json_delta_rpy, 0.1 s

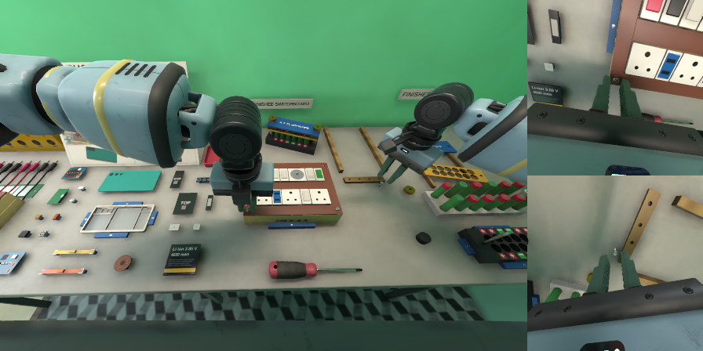R 536 -340 49, 0 0 -100, 83 56 0, 19. L 424 38 76, 0 0 -100, -2 -100 0, 16. Base. Head 0 50. Camera 204 0 446, 64 0 -77, 0 -100 0

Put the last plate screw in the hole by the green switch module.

{"right": {"position": {"x": 0.1, "y": -0.1, "z": -3.6}, "rotation": {"roll": 0.0, "pitch": 0.3, "yaw": 0.0}}}
